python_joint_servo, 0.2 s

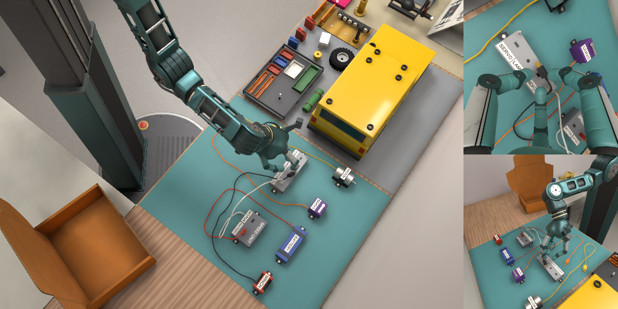R joints 45 17 72 41 -88 43, 481 -260 882, 46 -23 -86, -20 -97 15, 24, tips 0 -21 153, 18 10 152, -17 10 152. Torso joints 811. Base. Camera 318 -731 2056, 0 39 -92, 100 -1 0
arm.servo_j([0.779, 0.292, 1.265, 0.721, -1.530, 0.749])
arm.gripper.move(0.024)
arm.move_thumb(0.000, -0.021, 0.153)
arm.move_index(0.018, 0.010, 0.152)
arm.move_middle(-0.017, 0.010, 0.152)
torso.move(0.811)
base.move(0.000, 0.000, 0.000)

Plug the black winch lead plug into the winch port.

arm.servo_j([0.853, 0.308, 1.175, 0.922, -1.482, 0.787])
arm.move_thumb(0.000, -0.022, 0.152)
arm.move_index(0.017, 0.010, 0.152)
arm.move_middle(-0.018, 0.010, 0.153)
